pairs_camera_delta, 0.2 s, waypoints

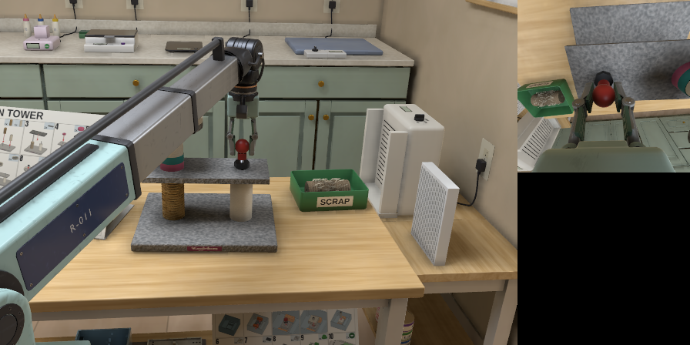R -40 -59 1338, -3 92 39, -100 -1 -4, 33. Base. Camera 1405, 3 -92 -39

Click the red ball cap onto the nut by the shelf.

position x=+0 y=+10 z=+4 rotation rx=+0.2 ry=+0.3 rz=+0.4 grip=-10 | base forward=+0 left=+1 turn_left=+0.0
